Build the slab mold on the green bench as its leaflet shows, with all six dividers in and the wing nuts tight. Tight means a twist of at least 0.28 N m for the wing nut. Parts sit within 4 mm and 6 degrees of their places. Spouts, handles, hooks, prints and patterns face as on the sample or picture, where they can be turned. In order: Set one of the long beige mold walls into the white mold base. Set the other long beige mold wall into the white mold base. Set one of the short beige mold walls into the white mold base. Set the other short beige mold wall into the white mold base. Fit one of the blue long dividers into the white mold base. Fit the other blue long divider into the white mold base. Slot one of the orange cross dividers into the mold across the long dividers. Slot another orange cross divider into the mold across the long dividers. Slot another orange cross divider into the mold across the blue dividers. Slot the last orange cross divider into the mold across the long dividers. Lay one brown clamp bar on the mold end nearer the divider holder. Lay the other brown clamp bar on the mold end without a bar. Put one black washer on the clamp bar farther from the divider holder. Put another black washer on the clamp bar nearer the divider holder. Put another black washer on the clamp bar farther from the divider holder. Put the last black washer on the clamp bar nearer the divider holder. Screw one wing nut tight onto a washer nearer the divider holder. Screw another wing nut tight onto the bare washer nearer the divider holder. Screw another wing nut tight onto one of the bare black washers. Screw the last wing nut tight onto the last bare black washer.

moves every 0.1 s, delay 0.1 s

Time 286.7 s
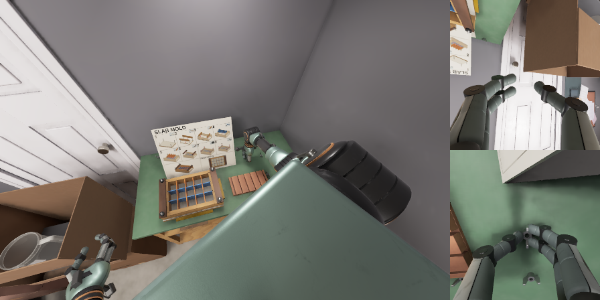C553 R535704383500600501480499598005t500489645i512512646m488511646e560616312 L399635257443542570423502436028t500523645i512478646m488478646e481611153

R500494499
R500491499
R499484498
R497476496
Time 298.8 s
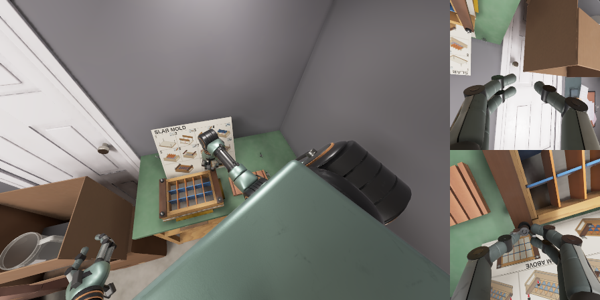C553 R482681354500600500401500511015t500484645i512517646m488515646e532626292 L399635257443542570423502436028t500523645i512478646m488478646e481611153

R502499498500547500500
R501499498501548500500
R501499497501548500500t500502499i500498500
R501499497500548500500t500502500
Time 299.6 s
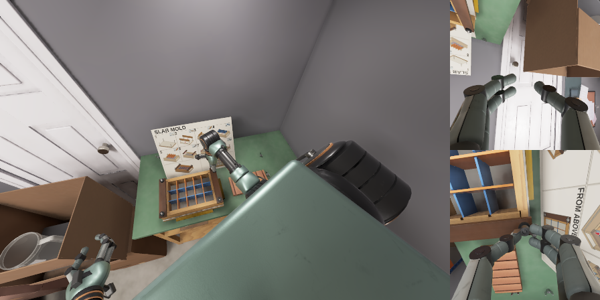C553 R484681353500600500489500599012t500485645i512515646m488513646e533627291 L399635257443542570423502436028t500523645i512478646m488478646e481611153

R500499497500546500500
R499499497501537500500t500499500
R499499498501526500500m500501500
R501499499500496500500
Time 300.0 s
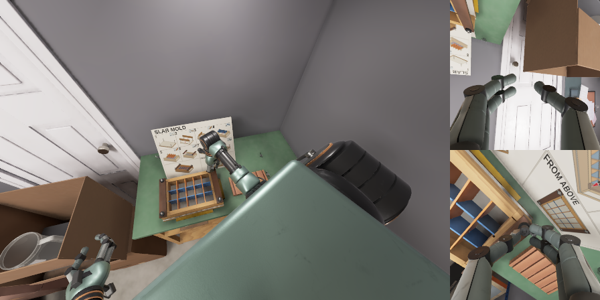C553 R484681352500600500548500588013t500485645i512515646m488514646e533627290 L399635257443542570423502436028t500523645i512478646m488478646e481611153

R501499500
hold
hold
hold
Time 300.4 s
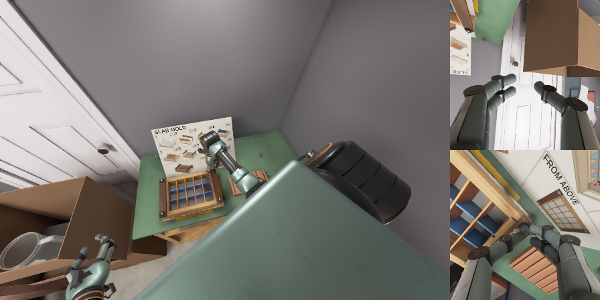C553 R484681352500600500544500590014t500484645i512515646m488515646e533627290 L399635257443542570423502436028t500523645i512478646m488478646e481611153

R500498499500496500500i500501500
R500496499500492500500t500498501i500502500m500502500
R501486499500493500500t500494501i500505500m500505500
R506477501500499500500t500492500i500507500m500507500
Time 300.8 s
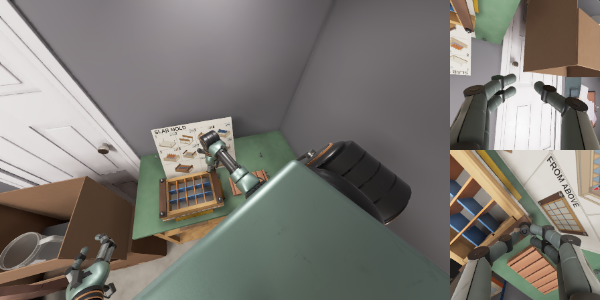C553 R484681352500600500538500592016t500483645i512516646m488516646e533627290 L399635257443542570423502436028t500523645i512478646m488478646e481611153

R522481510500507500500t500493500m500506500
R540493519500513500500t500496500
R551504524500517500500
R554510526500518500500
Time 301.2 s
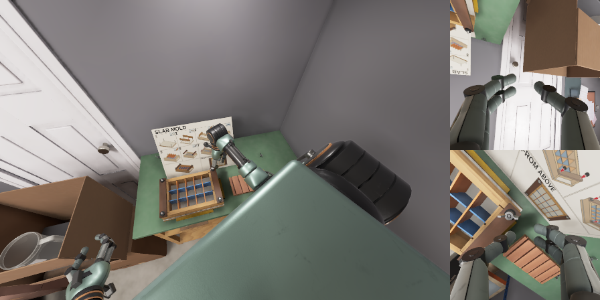C553 R495675358500600500548500588029t500476645i512522646m488522646e541626295 L399635257443542570423502436028t500523645i512478646m488478646e481611153

R554512525500518500500
R552511524500518500500
R552511524500519500500
R552511525501519500500
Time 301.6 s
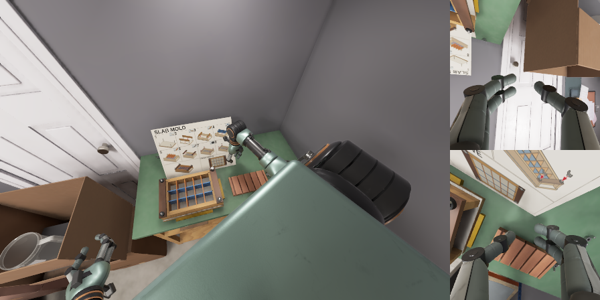C553 R516680368500600499569500572030t500476645i512523646m488523646e560621303 L399635257443542570423502436028t500523645i512478646m488478646e480611153

R552511525501518500500
R552512525501518500500
R552512524500518500500
R552511524500518499500
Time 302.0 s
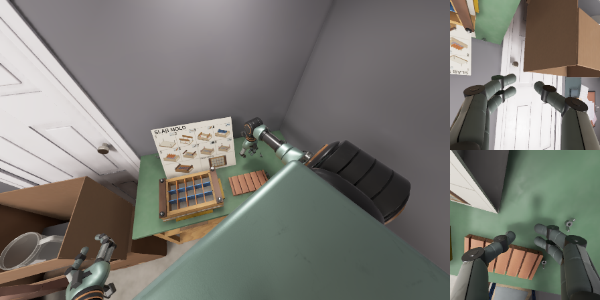C553 R537686379500600500586500551030t500476645i512523646m488523646e573613309 L399635257443542570423502436028t500523645i512478646m488478646e480611153

R550510524501517499500
R545510522501516500500
R532511515501511500500
R519512508501506499500
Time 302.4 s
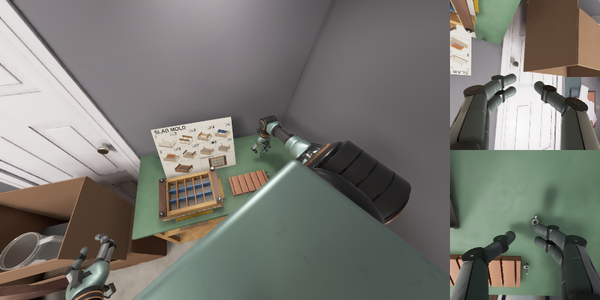C553 R557690388500600500596500530030t500476645i512523646m488523646e576607315 L399635257443542570423502436028t500523645i512478646m488478646e480611153

R507508501501503499500
hold
R499498498500500500500
R499498499
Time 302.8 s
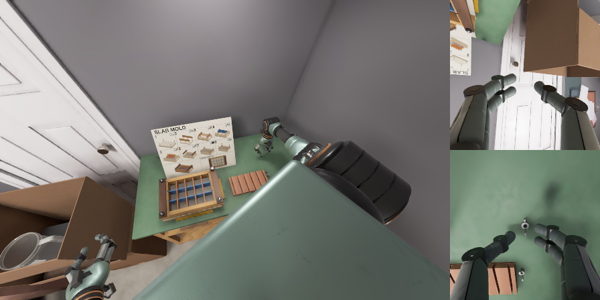C553 R560693390501600500597499526030t500476645i512523646m488523646e575607316 L399635257443542570423502436028t500523645i512478646m488478646e481611153

hold
Rt500504500i500496500m500496500
Rt500502500i500498500m500498500
Rt500507498i500495499m500495499
Rt500501500i500499500m500499500
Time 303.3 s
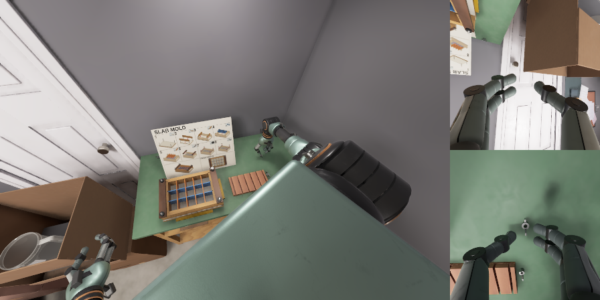C553 R560693390501600500597499526026t500478645i512521646m488521646e574607317 L399635257443542570423502436028t500523645i512478646m488478646e480611153

Rt500505499i500496499m500496499
Rt500500501i500499501m500499501
Rt500503499i500497499m500497499
Rt500498501i500501501m500501501
hold
Rt500498501i500501501
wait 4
R499498499
hold
hold
hold
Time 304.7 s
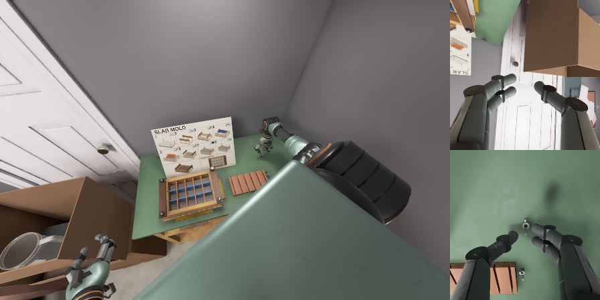C553 R560693390501600500597499526021t500480645i512518647m488518647e574607317 L399635257443542570423502436028t500523645i512478646m488478646e480611153

R500509499
R500518499
R499523498
R499519499
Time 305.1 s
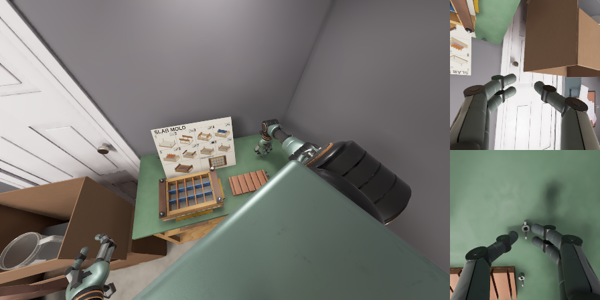C553 R560698390500600500597500526021t500480645i512518647m488518647e571608318 L399635257443542570423502436028t500523645i512478646m488478646e480611153

R499513499
R500508498501501499500
hold
hold
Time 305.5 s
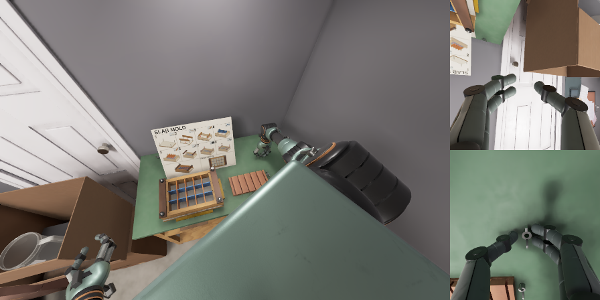C553 R560704389501600500597499525021t500480645i512518647m488518647e566609319 L399635257443542570423502436028t500523645i512478646m488478646e481611153

R500499499500500500500
hold
hold
Rt500504500i500495500m500495500
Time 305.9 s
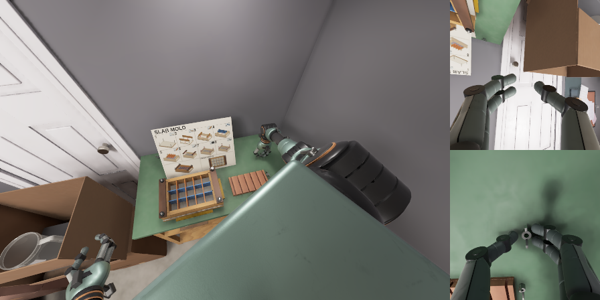C553 R560704390501600500597499525021t500480645i512518647m488518647e566609319 L399635257443542570423502436028t500523645i512478646m488478646e480611153

Rt500505500i500494500
Rt500505500m500494500
Rt500505500i500494500m500494500
Rt500505500i500494500m500494500
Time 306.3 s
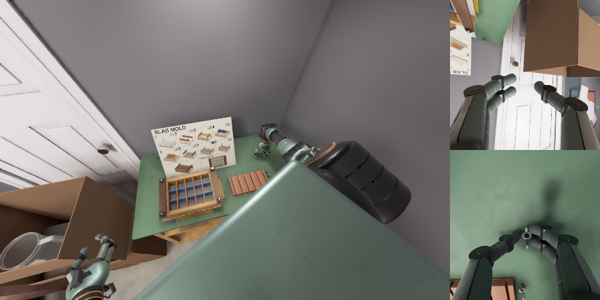C553 R560704390501600500597499525011t500485645i512513647m488513647e566609319 L399635257443542570423502436028t500523645i512478646m488478646e481611153

Rt500505500i500494500m500494500
Rt500502499i500498499m500498499
Rt500507497i500495497m500494497
Rt500512494i500491495m500491495
Rt500514493i500490495m500490495
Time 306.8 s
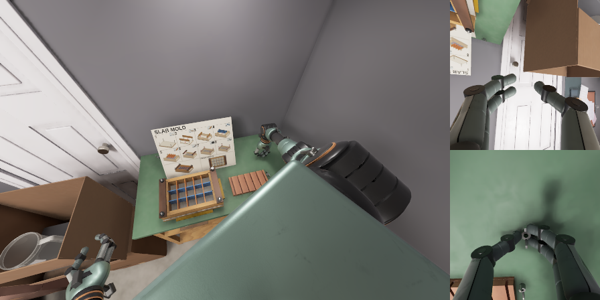C553 R560704390501600500597499525007t500487646i512510647m488510647e566609319 L399635257443542570423502436028t500523645i512478646m488478646e481611153

Ri500490496m500490496
Rt500513494
Rt500512495
hold
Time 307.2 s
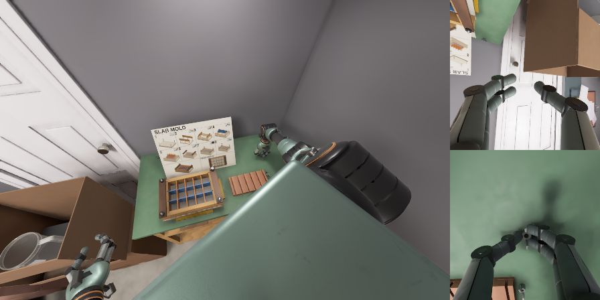C553 R560704390501600500597499525005t500488645i512510646m488510647e566609319 L399635257443542570423502436028t500523645i512478646m488478646e480611153

hold
R500497499
R500496499
R500494499
R500491498
R499482496
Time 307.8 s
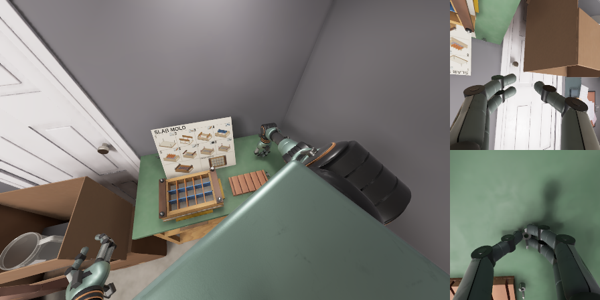C553 R560703390501600500597499525005t500488645i512510646m488510647e567609319 L399635257443542570423502436028t500523645i512478646m488478646e481611153

R496474493500499500500
R488472481500497500500
R479474469500496500500
R473477458500495499500
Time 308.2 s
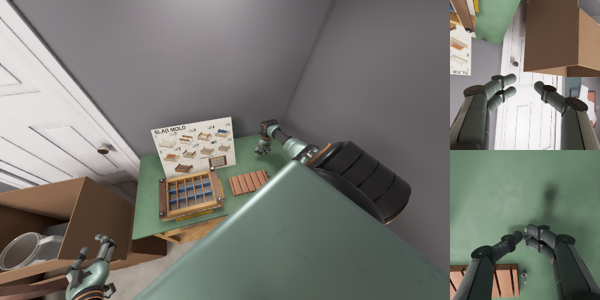C553 R558694387501600501596499527005t500488645i512510646m488510647e575608314 L399635257443542570423502436028t500523645i512478646m488478646e480611153

R468478455500495499500
R466480453500494500500
R466480453500494500500
R467481453499494500500
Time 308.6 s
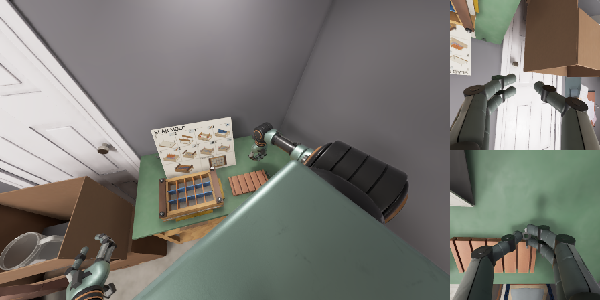C553 R546686370503600501594497534005t500488645i512510646m488510647e586608304 L399635257443542570423502436028t500523645i512478646m488478646e480611153

R466481453499494500500
R466481453500494499500
R467480453500494499500
R467481453500495499500
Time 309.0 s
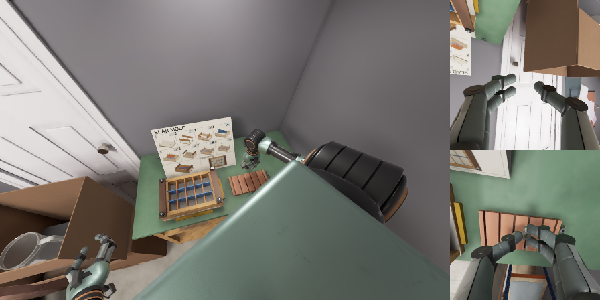C553 R532678351504600502591496542005t500488645i512510646m488510647e587612295 L399635257443542570423502436028t500523645i512478646m488478646e480611153

R468481454500495499500
R468482455499495499500
R470483457499494500500
R475490465500495500500
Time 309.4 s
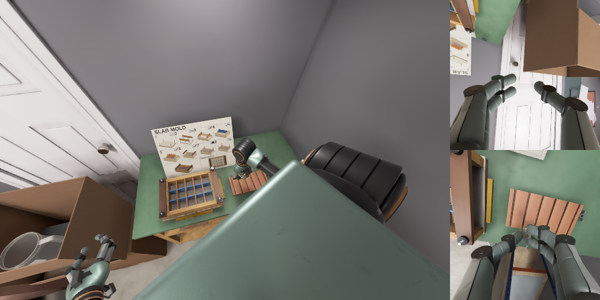C553 R519671332505600502587495548005t500488645i512510646m488510647e576622279 L399635257443542570423502436028t500523645i512478646m488478646e481611153

R484500477500497499500
R493505489
hold
R501501500
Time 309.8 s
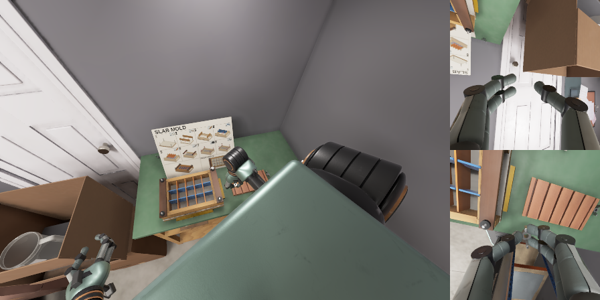C553 R512669322505600502585494553005t500488645i512510646m488510647e562628264 L399635257443542570423502436028t500523645i512478646m488478646e481611154

hold
hold
hold
hold
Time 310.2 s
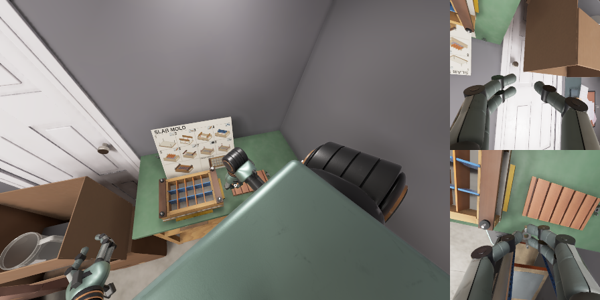C553 R512670321505600502585495553005t500488645i512510646m488510647e562628263 L399635257443542570423502436028t500523645i512478646m488478646e480611153

R499500500
hold
R500500500
hold
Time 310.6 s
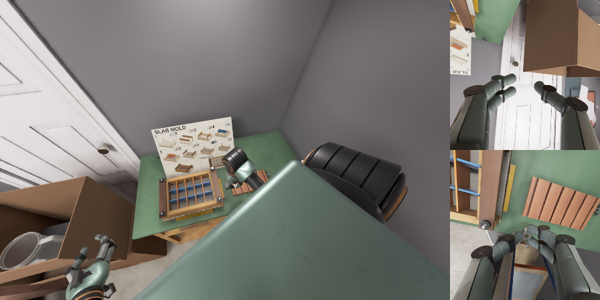C553 R512670322505600502585494553005t500488645i512510646m488510647e561628264 L399635257443542570423502436028t500523645i512478646m488478646e481611153

hold
B501502499
B504509491
B509522479
B514536466
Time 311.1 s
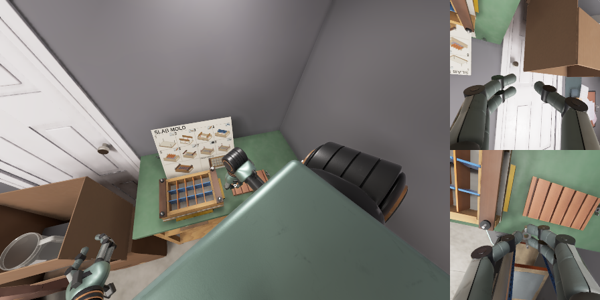C553 R511670321505600502585495553005t500488645i512510646m488510647e560628263 L398635257443542570423501436028t500523645i512478646m488478646e480611153

B520547455
B523554448
B526558444
B524556446
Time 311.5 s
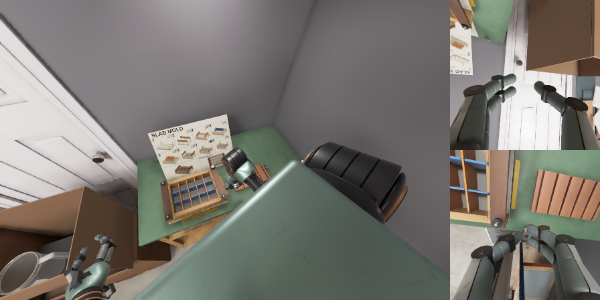C553 R511670321505600502585495553005t500488645i512510646m488510647e560628263 L398635257442542570423502436028t500523645i512478646m488478646e479611153

B523551450
B519544456
B514532468
B507518482
